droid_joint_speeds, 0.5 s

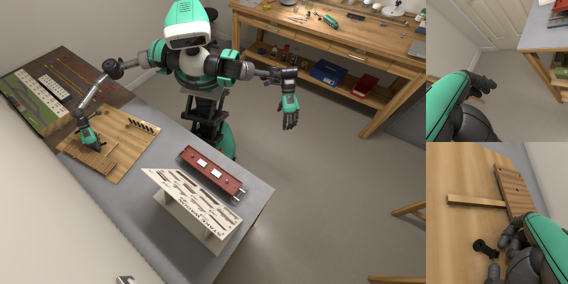R joints 89 64 -90 61 122 -56 -58, 596 -437 845, 0 0 -100, 74 67 0, 13, tips 17 27 106, 18 67 108, 6 44 74, -10 40 66, -21 39 59. L joints 136 138 -84 131 79 -95 12, 240 539 1029, 0 0 -100, -90 -43 1, 96, tips 15 12 123, 21 -106 124, 4 -106 125, -13 -107 122, -28 -104 102. Torso joints 212. Base. Camera 954 466 1826, -50 -22 -84, -33 94 -5

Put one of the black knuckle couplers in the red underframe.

[0.00, 0.00, 0.00, 0.00, 0.00, 0.00, 0.00, 0.94, -0.001, 0.010, 0.000, 0.000, -0.012, 0.000, 0.000, 0.000, 0.000, 0.000, 0.000, 0.000, 0.000, 0.000, 0.000, 0.00, 0.00, 0.00, 0.00, 0.00, 0.00, 0.00, 0.00, 0.000, 0.000, 0.000, 0.000, 0.000, 0.000, 0.000, 0.000, 0.000, 0.000, 0.000, 0.000, 0.000, 0.000, 0.000, 0.000, 0.000, 0.000, 0.000]
